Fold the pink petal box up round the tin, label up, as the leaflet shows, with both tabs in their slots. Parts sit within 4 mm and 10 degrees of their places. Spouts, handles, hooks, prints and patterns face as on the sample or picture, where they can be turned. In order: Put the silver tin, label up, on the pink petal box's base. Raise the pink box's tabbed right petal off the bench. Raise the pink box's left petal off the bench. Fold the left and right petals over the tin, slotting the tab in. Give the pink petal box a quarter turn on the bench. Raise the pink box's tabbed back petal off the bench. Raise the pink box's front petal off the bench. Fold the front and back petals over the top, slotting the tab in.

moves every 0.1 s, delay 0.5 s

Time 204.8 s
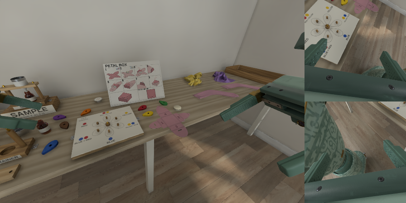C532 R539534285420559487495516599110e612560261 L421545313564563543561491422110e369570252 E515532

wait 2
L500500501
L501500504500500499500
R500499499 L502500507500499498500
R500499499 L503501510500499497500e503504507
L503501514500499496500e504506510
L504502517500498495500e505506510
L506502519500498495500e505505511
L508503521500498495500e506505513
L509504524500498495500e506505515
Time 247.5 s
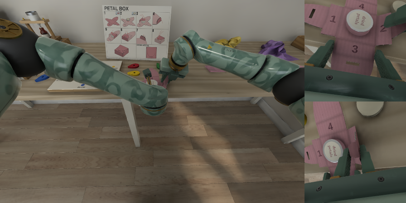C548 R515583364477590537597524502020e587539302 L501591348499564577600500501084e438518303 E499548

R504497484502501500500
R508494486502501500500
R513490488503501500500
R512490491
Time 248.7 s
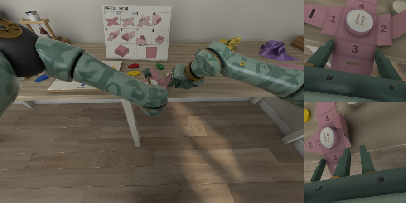C548 R523580352469582548594534502020e605544292 L501591348499564577600500501084e438518303 E499548

hold
hold
R500499499 L500496499
L500491499
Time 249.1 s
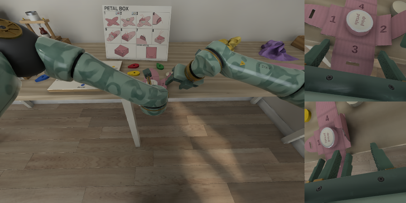C548 R523580352469582548594534502060e605544292 L501591348499564577600500501100e438518303 E499548

L492486501498500498500
L479483504495501495500
L466483507492501491500
L458486509489501489500e437499486
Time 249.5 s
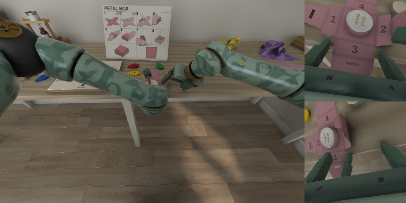C548 R523580352469582548594534502099e605544292 L501590348499564577600500501100e438518303 E499548

L455489513488501490500e440502482
L456493517487502492500e452505482
L461498523487502495500
L469505527487502500500
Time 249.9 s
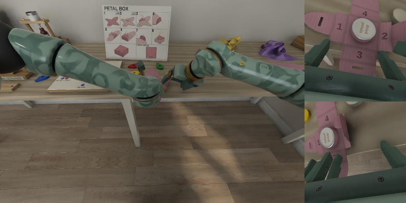C548 R523580352469582548594534502099e605544292 L495585349503568573600495500100e431516302 E499548

L478507525489502502500
L486504517493501502500
R497499499502501499500 L492501509496501502500
R492500498504501497500
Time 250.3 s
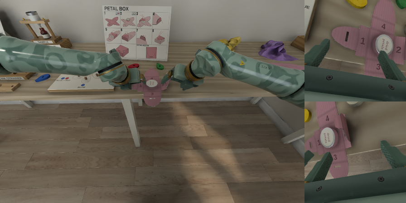C548 R523580352469582548594534502099e605544293 L476581356514579559598482501100e407517295 E499548

R484502497507502494500 L499500500
R476503495511503491500
R470504494513503489500e467485520
R468504494514503488500e461473521
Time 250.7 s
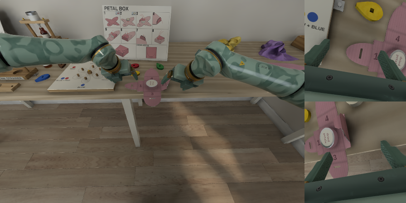C548 R523580352469582548594534502099e605544292 L468583365514587548599484501100e405519295 E499548

R469507497513503488500e451461520
R470512503512502488500e443457516
R477513507509501489500e447467510
R485511507506501492500e461482505
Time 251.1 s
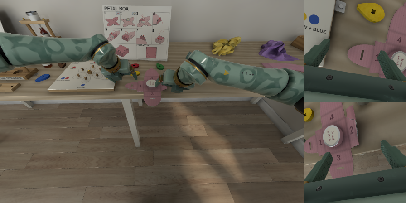C548 R515581351479578559597524503099e599543297 L468583366513587547599485500100e405519295 E499548

R492507505503500495500e478494502
R497502502501500498500e492498500
hold
R500500498
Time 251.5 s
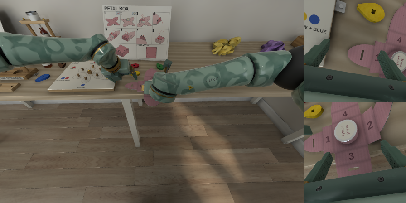C548 R502585352494567574600506502099e578528305 L468583366513587547599485501100e405519295 E499548

hold
hold
L500499499500500500460
R500500499e498495500 L500499499500500500460
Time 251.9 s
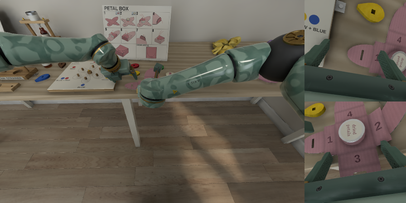C548 R499588354499564577600500502099e567523306 L468583366513587547599485500100e405519295 E499548

R500502500e496495500 L500499500500500500460
R499503500e496496500 L500499500500500500472
R500502499e498496499
hold
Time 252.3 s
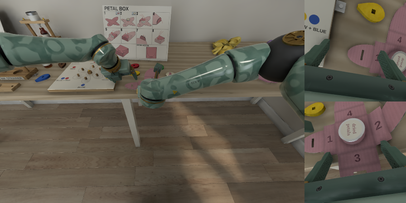C548 R499588353499564577600500502099e567523306 L468583366513587547599485500100e405519295 E499548

hold
hold
R500500496
R500499492e498493499
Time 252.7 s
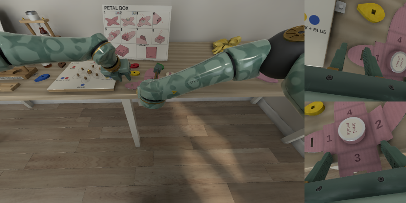C548 R499588353499564577600500502099e566521306 L468583366513587547599485500034e405519295 E499548

R500500490e496491499 L500499499
R500501492e496492499
R500501495e498495499
R500501497
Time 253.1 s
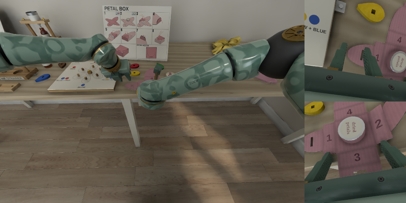C548 R499589353499564577600500502099e565521306 L468583366513587547599485500034e406519295 E499548

hold
hold
hold
hold
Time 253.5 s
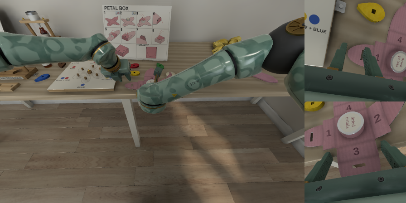C548 R499589350498564577600500502099e564518305 L468583366513587547599485501034e405519295 E499548

R501499499500500500476
hold
hold
hold
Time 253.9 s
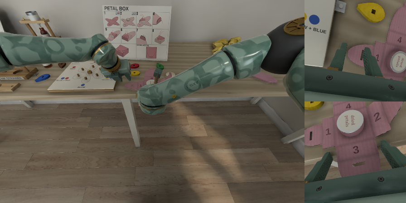C548 R499590350499564577600500502099e563518305 L468583366513587547599485500034e405519295 E499548

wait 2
R500498500500500503500 L500505499499500496500
R500496500500500505500 L500510499498501493500
R500496499500500505500 L500510500498501494500
R500498499500500503500 L501507500499500496500
L503505499
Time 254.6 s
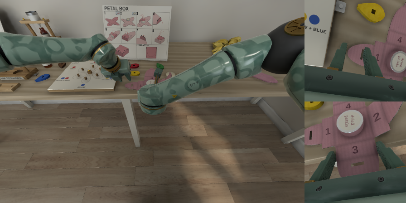C548 R499590350499564577600500502083e564518305 L468583366513587547599485500034e405519295 E499548

L505503499500500499500
R500499499 L506501499
L506499499
L504496499
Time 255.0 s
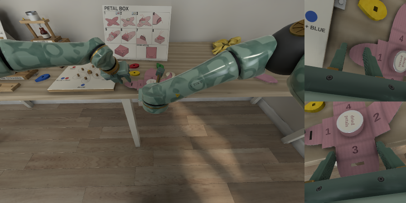C548 R499589350495564576600505502083e566519305 L468586366520587545598478500034e403523294 E499548

L502492500
L502487499
L504483499
L507481499500500501500
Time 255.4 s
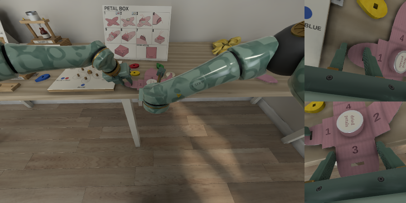C548 R499589350495564576600506502083e567519305 L469588366522587544597476500034e404524295 E499548

R500500500500499499500 L509482500500500502500
R499500500500499498500 L510491499500500503500
R499501499500499497500 L511501499499500504500
R499501499501500497500 L513509498498501507500
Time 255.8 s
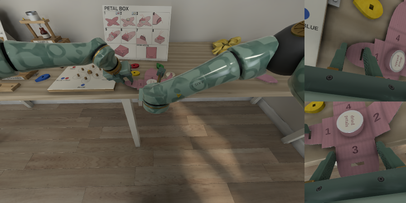C548 R499589350495564576600506502083e567519305 L471585366522587544597476500035e404523295 E499548

R500501499501500497500 L516512497496501510500
R500500499500500498500 L515513497496500511500
L512514497496500511500
L508514498496500510500
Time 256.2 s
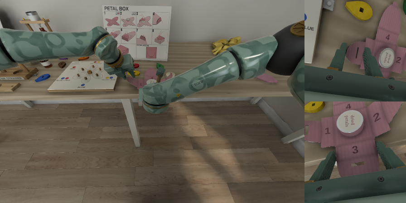C548 R499589350496565576600505502083e566519305 L474579366519588544598479500035e408519296 E499548

L506514499497500508500
L503508499
L501502499500500502500
hold
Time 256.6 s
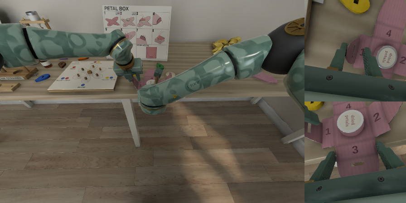C548 R499590350498564577600500502083e564518305 L480584365507591540600492501034e419518300 E499548

hold
hold
R500500500 L500499500500500499466
hold
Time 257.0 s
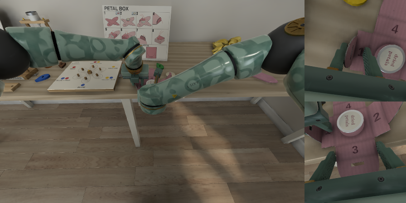C548 R499590349498564576600500502083e564518305 L482590365497593536600503501034e428519302 E499548

hold
hold
hold
hold
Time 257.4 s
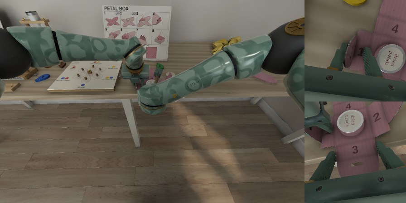C548 R499590350498564576600500502083e564518305 L482590365496593536600504501034e429519302 E499548

L500500499500500501500
L501500499500500504500
L501500499500500507500
L501498499
L501496499500500500500
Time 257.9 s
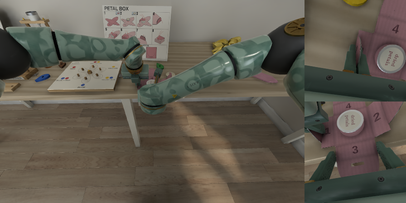C548 R499590350499564576600500502083e564518305 L482589365497593536600503500002e428519302 E499548

L501493499500500495500
L502491499500500492500e488496498
L504490499500499490500
L506489500500500489500
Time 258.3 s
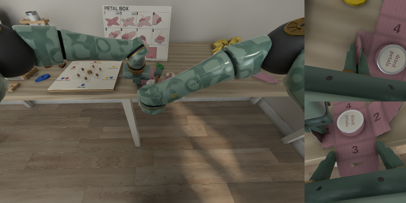C548 R499590350499564576600500502083e563518305 L482590365491593536599510500002e431518302 E499548

L507490500500500489500
L507493500500500491500
L506495499500500492500
L504497499500500493500
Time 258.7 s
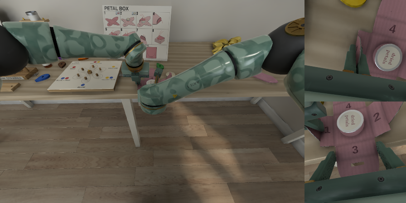C548 R499590350498564577600500502083e564518305 L483587365498593536600502500002e429517302 E499548

hold
hold
hold
L500498500
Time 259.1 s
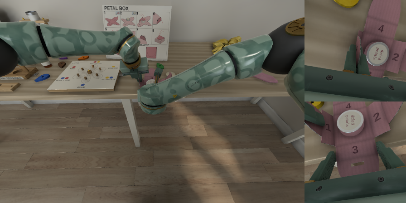C548 R499589350498564577600501502083e564518305 L486583365512593536599487500002e424518301 E499548

L500498500500500500517
L499499499500500499500
L498499499501499498500
L496500498501499496500
L494501496501500494500
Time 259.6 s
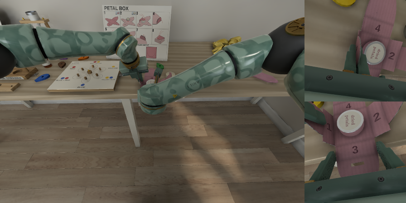C548 R499589349498564577600500502083e564518305 L487583365516592536599483500002e421519301 E499548

L491502493502500492500
L492501490504499492500
L494499488505498493500
L496498485505499495500
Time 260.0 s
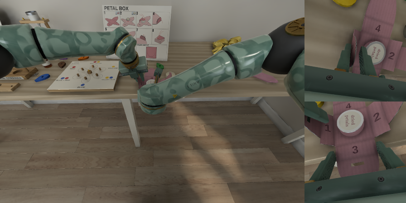C548 R499589350498564577600500502083e564518305 L486583365517592536598481501019e420519300 E499548

L498498482504499496500
L498498482503499498500
L496498484
L491499489500500502500
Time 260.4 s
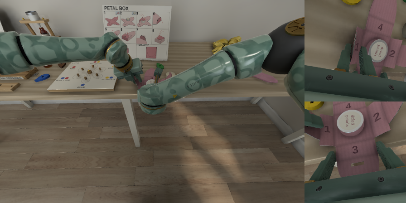C548 R499589349498564576600500502083e564518305 L483583362526588539596471500019e411522298 E499548

L484498495500500504500
L484498499
hold
hold
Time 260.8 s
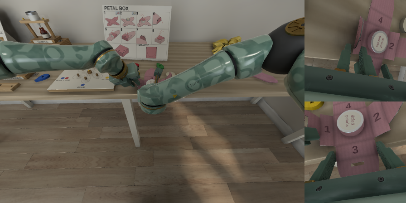C548 R499589350498564576600500502083e564518305 L482583355531584545594465500019e403522294 E499548

hold
L497501504
L494503510500501501500
L495503516
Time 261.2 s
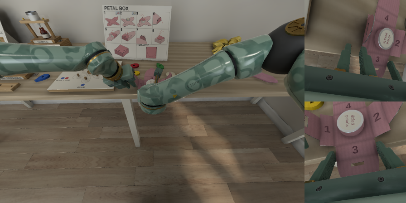C548 R499589350498564576600500502083e564518305 L476582352528584546595469500019e399521292 E499548

L500501519500500499500
L506498513500500495500
L510497505500500492500
R500499499 L511498500500500490500
